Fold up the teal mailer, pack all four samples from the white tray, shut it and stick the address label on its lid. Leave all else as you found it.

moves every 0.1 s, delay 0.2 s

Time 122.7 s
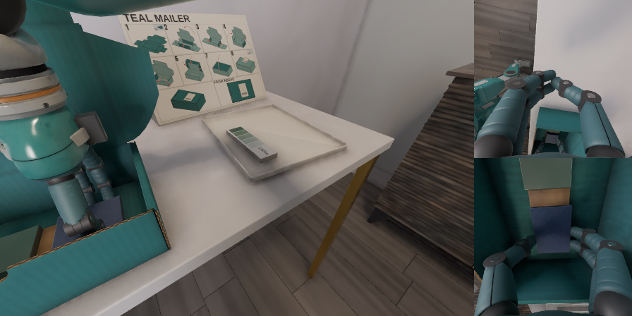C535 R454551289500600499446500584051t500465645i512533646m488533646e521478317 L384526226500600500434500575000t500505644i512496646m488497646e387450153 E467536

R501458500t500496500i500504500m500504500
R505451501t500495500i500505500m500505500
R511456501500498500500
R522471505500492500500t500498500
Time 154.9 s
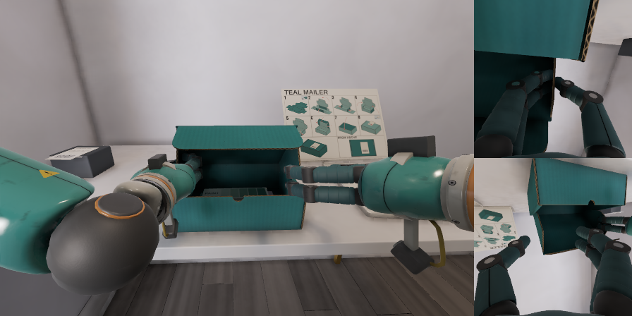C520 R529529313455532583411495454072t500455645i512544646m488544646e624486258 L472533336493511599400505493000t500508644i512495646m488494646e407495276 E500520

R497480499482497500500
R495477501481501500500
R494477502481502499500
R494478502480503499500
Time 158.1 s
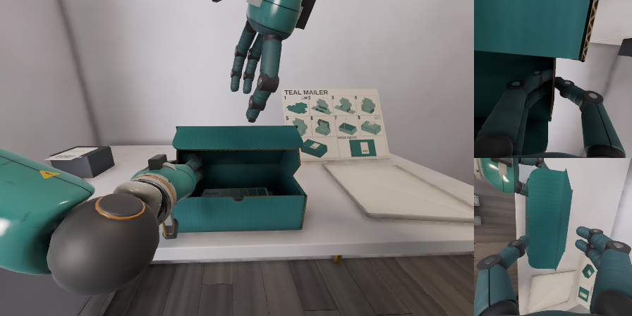C520 R503502327475590536485460590072t500455645i512544646m488544646e588440281 L472533336493511599400505493000t500508644i512495646m488494646e407495275 E500520

R496511510483504501500
R497513510482501500500
R497513511481500500500 Lt500472482i500524486
R497513511481500500500
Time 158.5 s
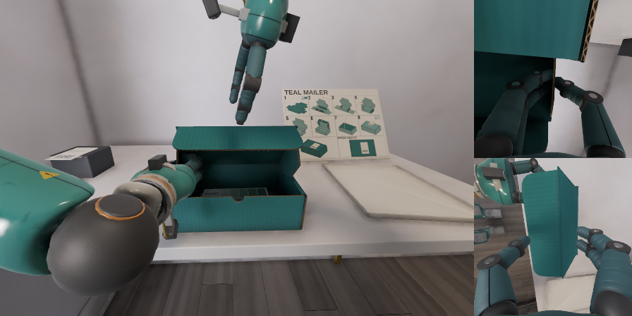C520 R501506331476595518496481598072t500455645i512544646m488544646e582444285 L472533336493511599400505493000t500508644i512495646m488494646e407495275 E500520

R498514510481500500500
R498515509482500500500
R498518506487500500500
R499519504493500500500
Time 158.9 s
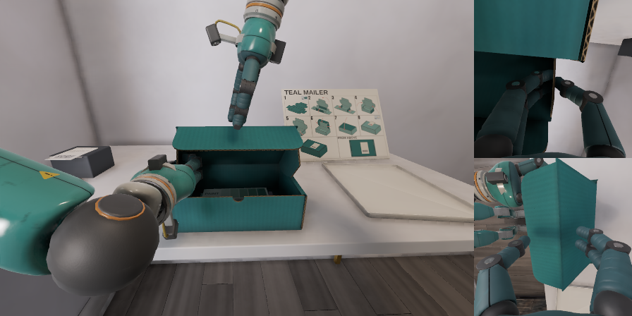C520 R500513334476597490496510599072t500455645i512544646m488544646e570453289 L472533336493511599400505493000t500508644i512495646m488494646e407495275 E500520

R500513502497500500500
hold
hold
Lt500478487i500519490m500515492
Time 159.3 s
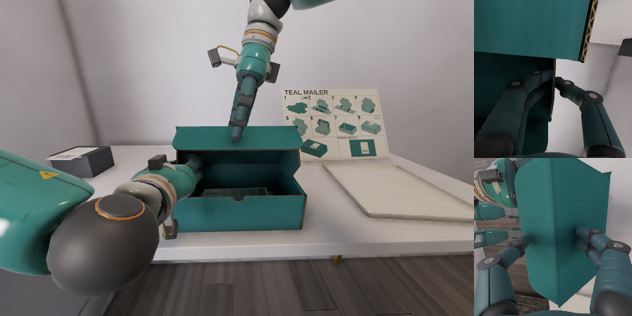C520 R499518335476595480496520598072t500455645i512544646m488544646e561460291 L472533336493511599400505493000t500508644i512495646m488494646e407495275 E500520

Lt500492496i500507497m500505498
Lt500501500i500499500m500499500
Lt500502500i500498500m500498500
Lt500502500i500497500m500497500
Lt500503500i500496500m500496500
L501500500t500509500i500490500m500490500
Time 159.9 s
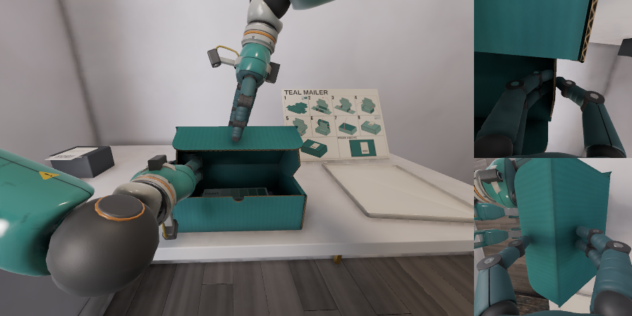C520 R499519336477595480496520598072t500455645i512544646m488544646e561460291 L472533336493511599400505493001t500511645i512493647m488492646e407495275 E500520

Lt500510500
Lt500509500i500493500
Lt500501500
Li500498500
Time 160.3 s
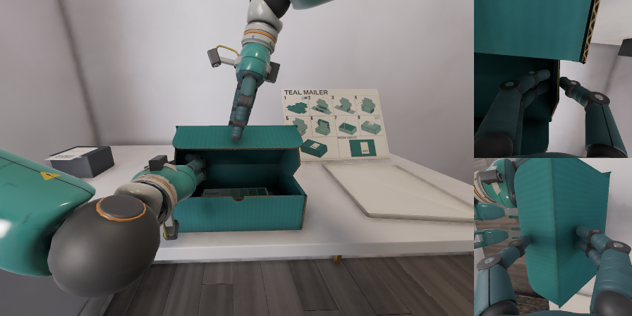C520 R499518336477595480496519598072t500455645i512544646m488544646e561460291 L472533336493511599400505493016t500519645i512486646m488485646e407496275 E500520

Lt500497500
L500500497
L501498486500499500500
Rm500499500 L502497474500498500500
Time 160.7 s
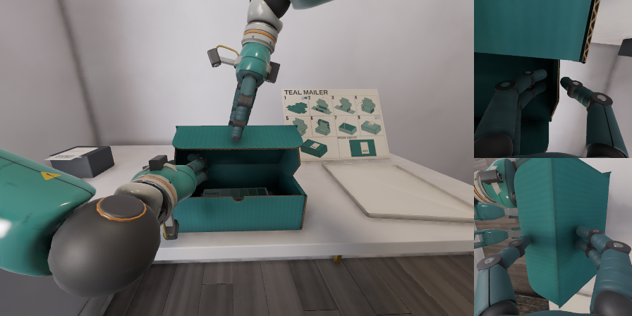C520 R499518336477595480496519598072t500455645i512544646m488544646e561460291 L472533336493511599400505493021t500520645i512482646m488482646e407496275 E500520

L503497468501498500500
L502497468500499500500e504507499
L492497472497502500500
Rm500499501 L480497478494505500500
